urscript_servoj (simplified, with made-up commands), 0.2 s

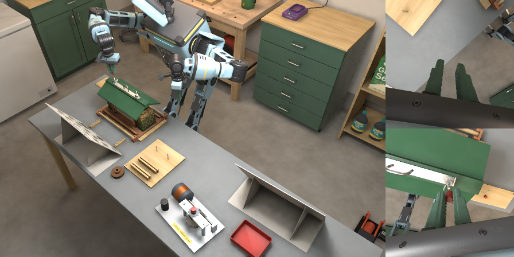R joints 135 27 -97 97 -71 90 39, 485 -98 298, 0 0 -100, 50 -87 0, 13. L joints 144 72 -99 116 -73 103 -12, 403 369 316, 0 0 -100, -84 -54 0, 20. Torso joints 431. Base. Camera 1304 1346 1440, -50 -49 -72, -68 73 -3
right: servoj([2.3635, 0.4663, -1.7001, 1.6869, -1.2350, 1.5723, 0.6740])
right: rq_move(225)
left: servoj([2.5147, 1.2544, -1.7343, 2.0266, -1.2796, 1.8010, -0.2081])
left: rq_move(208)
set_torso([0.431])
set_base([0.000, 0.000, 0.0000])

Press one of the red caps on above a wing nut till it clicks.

right: servoj([2.3603, 0.4601, -1.6991, 1.6838, -1.2381, 1.5696, 0.6687])
right: rq_move(239)
set_base([0.000, 0.000, -0.0001])
